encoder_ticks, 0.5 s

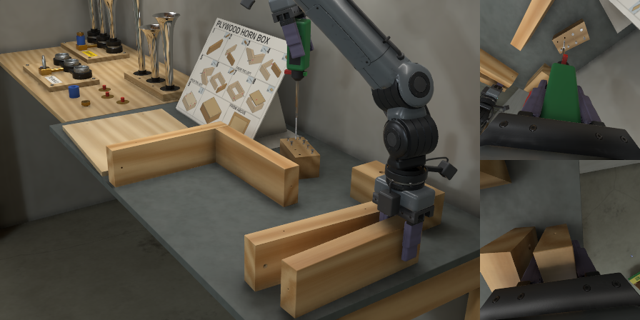R joints 52 39 -117 28 -35 23 -98, 437 -561 38, 0 0 -100, 29 -96 0, 42. L joints 64 0 -85 87 -75 -38 124, 420 -138 296, 25 -23 -94, 68 73 0, 46. Torso joints 741. Base. Camera -108 -1380 612, 27 88 -40, 95 -30 0
2641,2494,719,2372,1651,2310,937,42,2780,2052,1078,3038,1198,1613,3453,46,741,0,0,2048

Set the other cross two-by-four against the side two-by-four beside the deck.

2734,2621,745,2593,1589,2206,930,32,2878,2044,1022,3121,1105,1752,3628,36,740,0,0,2048
